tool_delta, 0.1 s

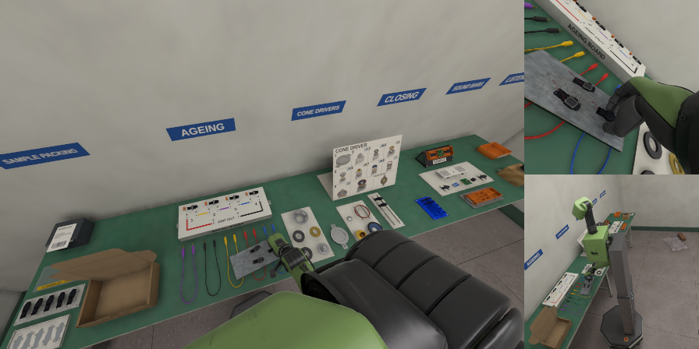R 55 831 245, 2 100 3, -42 -2 91, 25, tips 15 27 124, 23 67 125, 6 67 125, -10 40 66. Base. Camera 857, 0 77 64, 100 0 0

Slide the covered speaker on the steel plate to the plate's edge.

R499479501496501500499t500500500i500499499m500499500r500500500 B500500500
